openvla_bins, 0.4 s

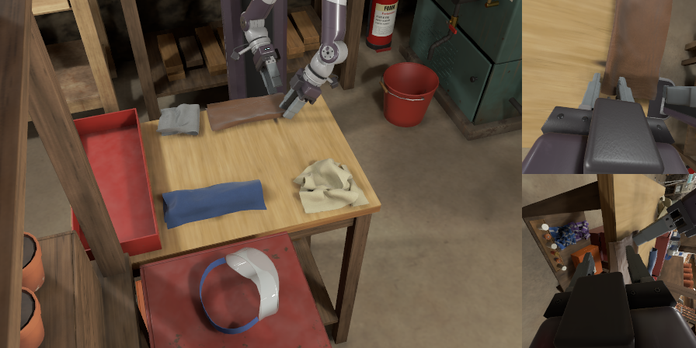R 43 -275 1698, 31 94 -10, 21 -17 -96, 59. L 77 -190 1603, -54 65 54, -24 -73 64, 31. Base. Camera 1874, -3 -68 -74

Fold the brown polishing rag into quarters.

128 128 128 128 128 128 161 127 125 131 128 128 128 58 128 128 128
